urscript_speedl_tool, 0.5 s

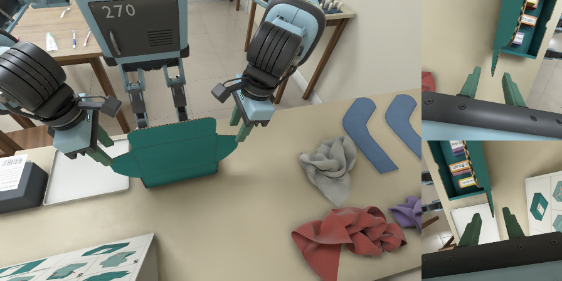R -218 399 262, 16 98 6, 25 1 -97, 40. L 75 402 333, -17 99 -2, -23 -2 97, 40. Base. Camera 627, 2 80 60, 100 -2 0

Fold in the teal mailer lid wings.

speedl(in_tool([0.000, -0.001, 0.036, 0.01, 0.00, 0.00]), a=5) # right
rq_move(169) # right
speedl(in_tool([0.003, 0.003, 0.035, 0.00, 0.00, 0.00]), a=5) # left
rq_move(169) # left
set_base([0.000, 0.000, 0.000])
